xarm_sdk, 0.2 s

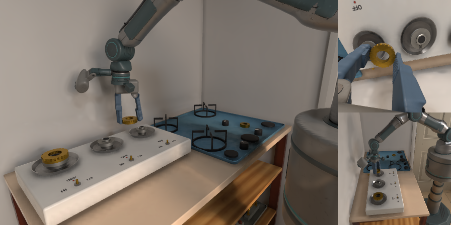R 640 334 137, 2 6 -100, 24 97 6, 56. Base. Camera -102 596 387, 81 -51 -28, -54 -84 -3
arm.set_servo_cartesian([640.0, 333.5, 136.6, 176.4, 0.2, 166.1])
arm.set_gripper_position(532)
base.move(0.0, 0.0, 0.0)

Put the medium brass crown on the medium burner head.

arm.set_servo_cartesian([640.2, 387.3, 142.9, 175.8, 0.4, 164.1])
arm.set_gripper_position(478)
base.move(0.1, 0.0, 0.0)
